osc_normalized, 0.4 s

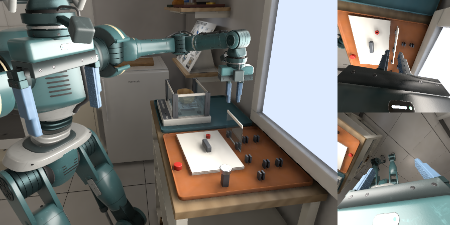R 356 -217 342, 0 0 -100, 0 -100 0, 110. L 465 389 183, 1 1 -100, 84 54 1, 24. Base. Camera 683 -456 501, -46 79 -40, 87 49 -2

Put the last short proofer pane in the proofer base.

[0.000, 0.000, 0.000, 0.000, 0.000, 0.000, -1.00, 0.068, -0.024, -0.118, 0.000, 0.004, 0.122, 0.56, 0.000, 0.000, 0.000]
